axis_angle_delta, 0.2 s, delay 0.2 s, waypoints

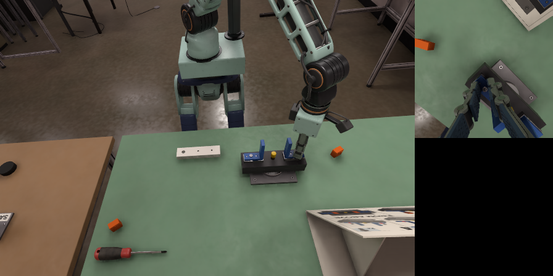R 502 290 104, 0 1 -100, 87 -50 0, 16. Base. Camera 925 68 705, -63 -8 -77, 0 99 -10

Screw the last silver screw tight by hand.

position: -0.6 0.0 0.0; rotation: -0.01 -0.01 1.00 53.9; gripper: 1.5
base: 0.0 0.0 0.0
